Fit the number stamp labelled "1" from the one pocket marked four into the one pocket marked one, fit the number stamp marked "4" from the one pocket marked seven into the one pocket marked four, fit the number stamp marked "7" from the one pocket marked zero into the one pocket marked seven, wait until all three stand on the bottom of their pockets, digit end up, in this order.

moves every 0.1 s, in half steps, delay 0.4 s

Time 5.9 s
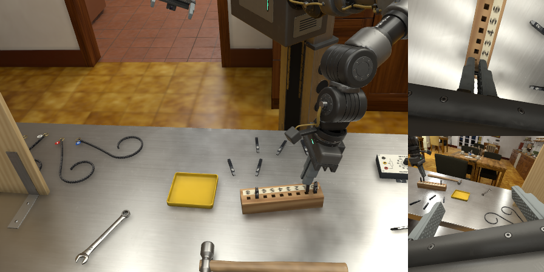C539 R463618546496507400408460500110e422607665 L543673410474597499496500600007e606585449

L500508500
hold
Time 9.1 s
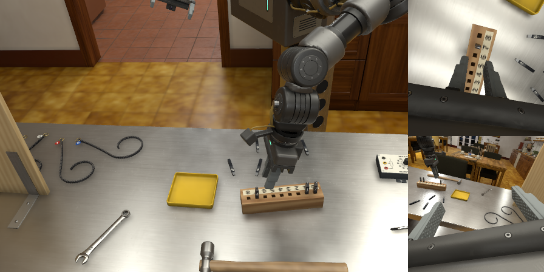C539 R463618546496507400408460501110e422607665 L519671409475597499496499600026e584579447

hold
hold
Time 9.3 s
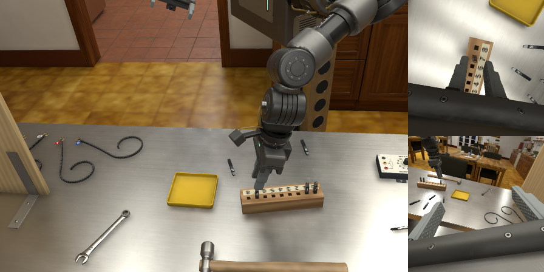C539 R463618546496507400408460501110e422607665 L514671409475597499496500600026e578578446

L500518500
L500540500
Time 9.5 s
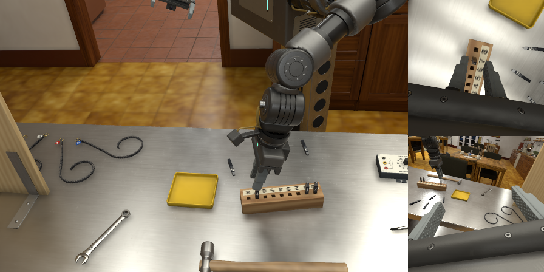C539 R463618546496507400408460500110e422607665 L514671409474597499496500600026e578578446

L502552498
L502550498
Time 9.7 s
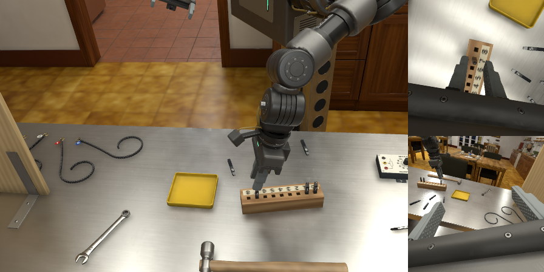C539 R463618546496507400408460500110e422607665 L514671409474597499496500600026e578579446

L500532500
L500512502
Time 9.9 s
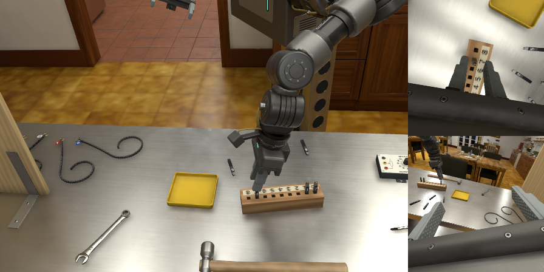C539 R463618546496507400408460501110e422607665 L514674409474597499496500600026e578579446

hold
hold
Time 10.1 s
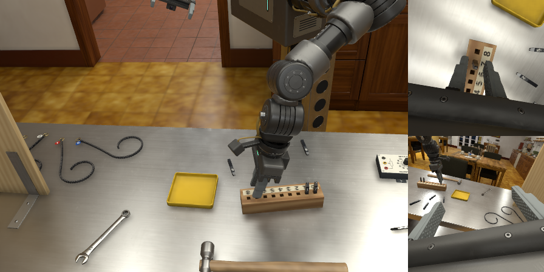C539 R463618546496507400408460500110e422607665 L514681408474597499496500600026e576583445

L500500500
L500502500500502500474
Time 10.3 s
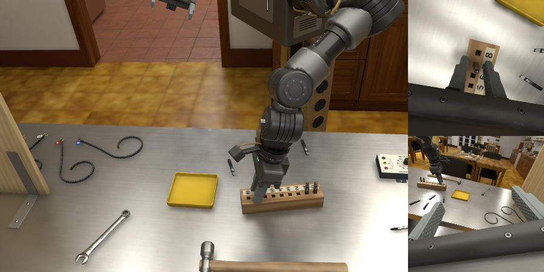C539 R463618546496507400408460500110e422607665 L514682408474597499496500600026e576584444

L500500500
L500498500500500500500
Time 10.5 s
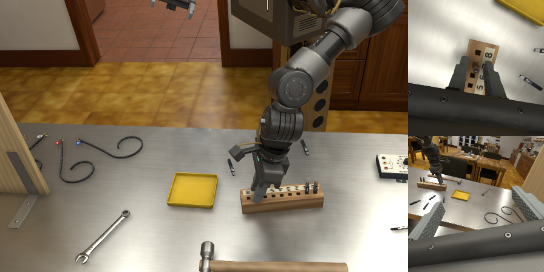C539 R463618546496507400408460500110e422607665 L514682409474597499496500600026e576584444

L500498500
hold
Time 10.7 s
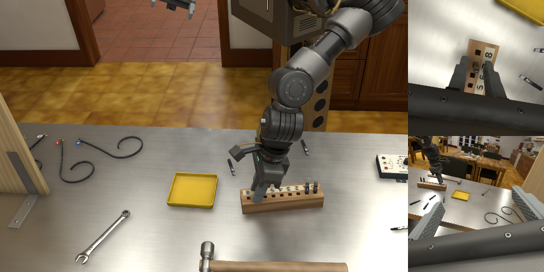C539 R463618546496507400408460500110e422607665 L514682409474597499496500600023e576584444

hold
hold
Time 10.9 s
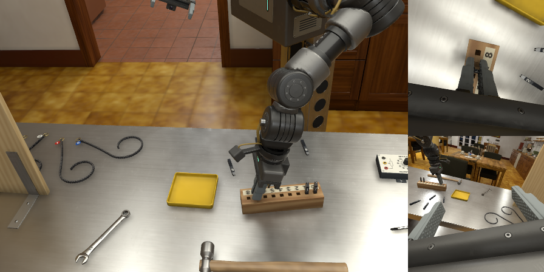C539 R463618546496507400408460500110e422607665 L514682409474597499497500600008e576584444

hold
L500484500
L500468500
L500454500
L504448502
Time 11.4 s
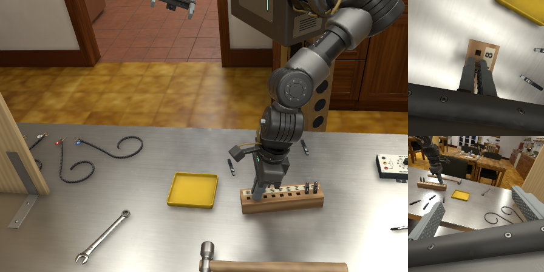C539 R463618546496507400408460500110e422607665 L514682409474597499496500600007e576584444

L522454502e531484507
L544468501
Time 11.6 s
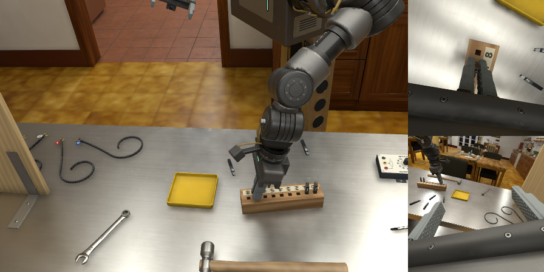C539 R463618546496507400408460500110e422607665 L514681408474597499496500600007e576584445

L563486501
L568500501
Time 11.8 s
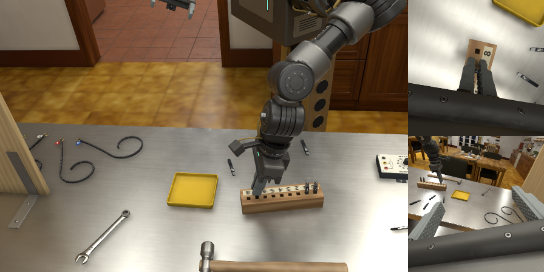C539 R463618546496507400408460500110e422607665 L514677408474597499496500600007e577581445

L551514503
L528520503
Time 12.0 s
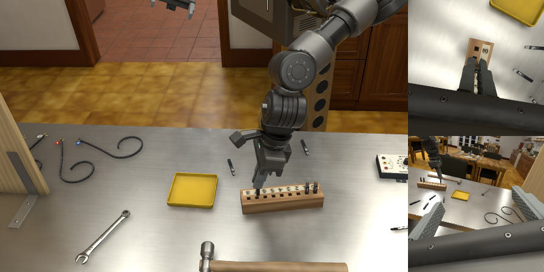C539 R463618546496507400408460500110e422607665 L517671409474597499496500600007e583579446

L510516501
hold
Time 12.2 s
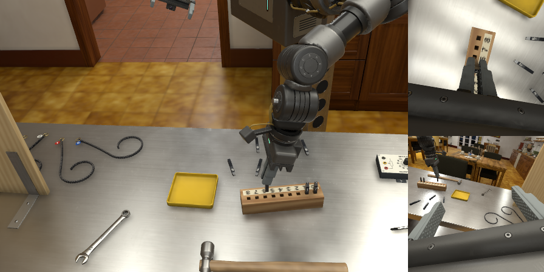C539 R463618546497507400408460500110e422607665 L524670409474597499496500600007e590580447

hold
hold
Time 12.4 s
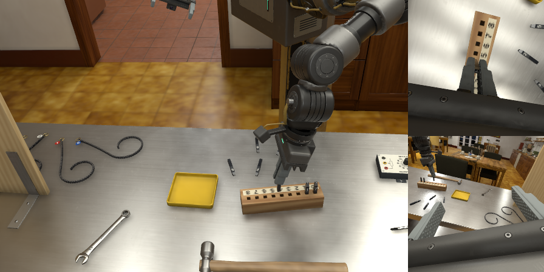C539 R464618546496507400408460500110e422607665 L529672409474597499496500600007e593581447

hold
hold
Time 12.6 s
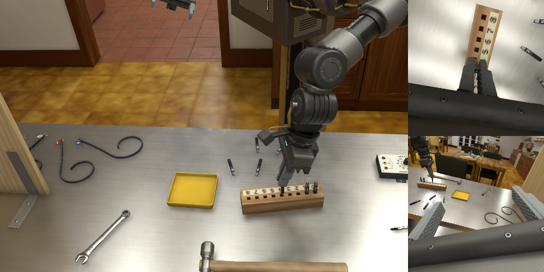C539 R463618546496507400408460500110e422607665 L529673409474597499496500600007e593582447

L498504500
L500506500
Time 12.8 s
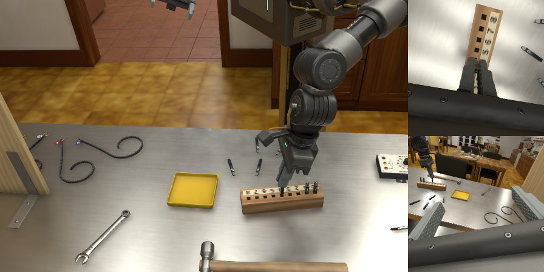C539 R463618546496507400408460500110e422607665 L529673409474597499496500600007e593582447

L500508500
L500510500
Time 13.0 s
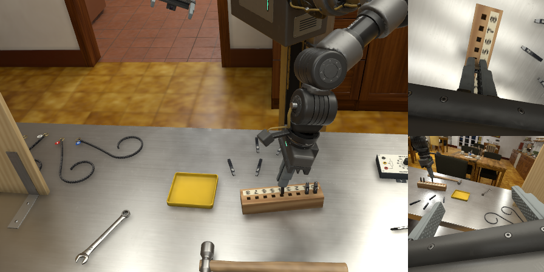C539 R463618546496507400408460500110e422607665 L529673409474597499496500600007e593582447

L500510500
L500508500
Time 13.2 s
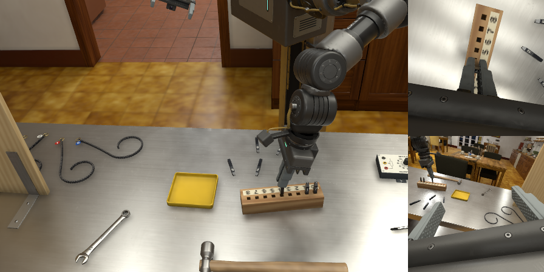C539 R463618546496507400408460500110e422607665 L529674409474597499496500600007e593582447

hold
hold
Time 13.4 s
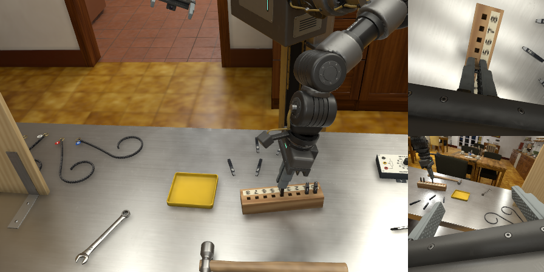C539 R463618546496507400408460500110e422607665 L529675409474597499496500600007e592583446

hold
L500510502
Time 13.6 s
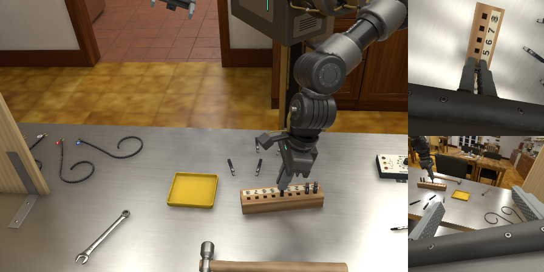C539 R463618546496507400408460500110e422607665 L529676409474597499496500600007e592583446

L500520502
L500526500
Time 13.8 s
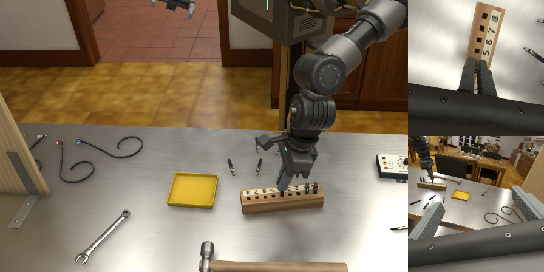C539 R463618546496507400408460500110e422607665 L529676409474597499496500600007e592583446

L500524500
L500518500
L500512500500500500519
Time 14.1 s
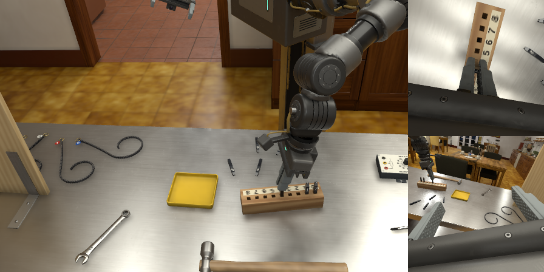C539 R463618546496507400408460500110e422607665 L529677409474597499496500600007e592584446

L500506500
hold
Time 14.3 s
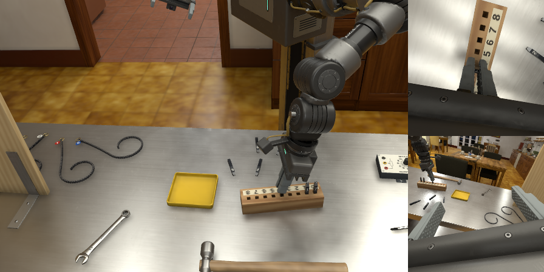C539 R463618546496507400408460500110e422607665 L529679409474597499496500600007e592585446

hold
hold
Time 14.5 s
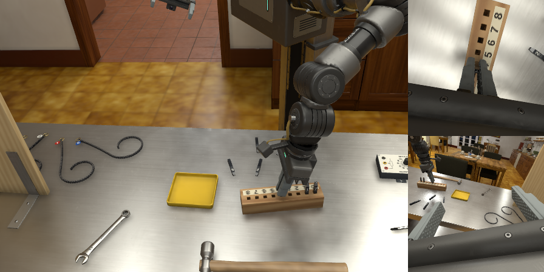C539 R463618546496507400408460500110e422607665 L529682409474597499496500600007e591586445

hold
L502480500
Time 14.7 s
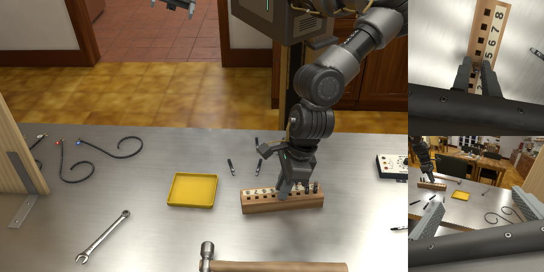C539 R463618546496507400408460500110e422607665 L529682409474597499496500600025e591586445

L504460500
L520442502
L543442503
